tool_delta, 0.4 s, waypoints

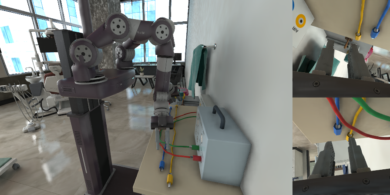R 57 362 437, -3 71 -70, 100 -1 -6, 28. L 206 316 862, 51 69 51, -84 27 47, 28. Base. Camera 428, -1 33 95, 100 3 0

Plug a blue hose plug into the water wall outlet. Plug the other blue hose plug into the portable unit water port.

R502498499503500502500 L500570541468495511500 B500500500
